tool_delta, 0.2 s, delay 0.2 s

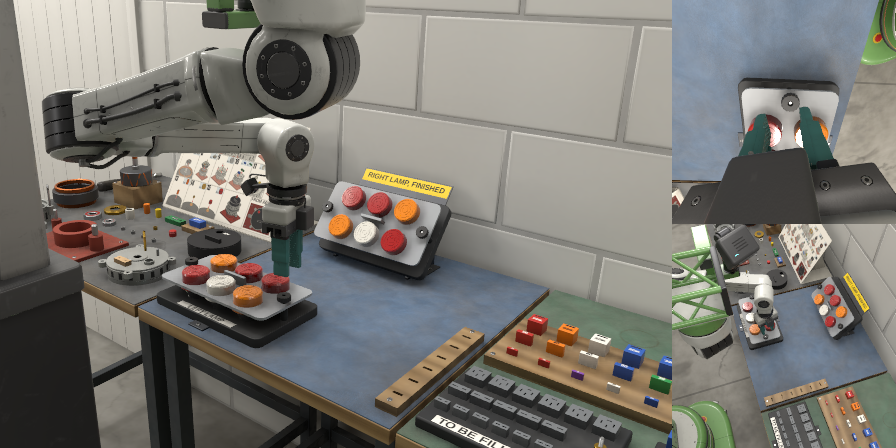R -78 485 1101, 0 100 0, -42 0 -91, 35. Base. Camera 613, 1 35 94, 100 -2 0

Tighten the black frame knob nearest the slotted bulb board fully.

R509462450500500500525 B500500500
